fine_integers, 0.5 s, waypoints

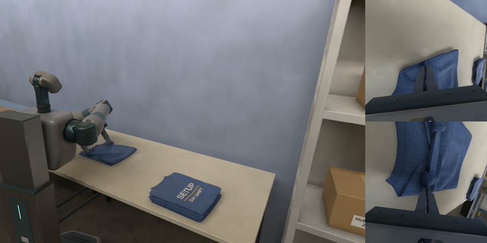R 441 65 838, -11 -63 -77, -11 -76 64, 4. L 666 25 838, -11 -63 -77, -11 -76 64, 5. Base. Camera -930 -1055 1664, 91 26 -32, 29 -96 5
44125,6500,83785,24377,-1856,-910,351,66624,2515,83766,24399,-1770,-854,517,0,0,0

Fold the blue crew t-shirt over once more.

44078,6214,83716,24366,-1856,-893,1552,66584,2237,83673,24351,-1766,-938,1617,0,-8,0
